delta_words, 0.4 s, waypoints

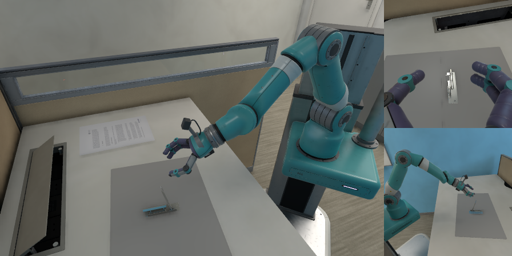R -56 465 500, -83 52 -18, -21 1 98, 60, tips 0 -38 116, 10 37 116, -10 36 116. Camera 657, 1 57 82, 100 -1 0

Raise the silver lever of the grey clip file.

R right 12 up 9 away 3 ccw 1 open 1t500500500i500500499m500500500
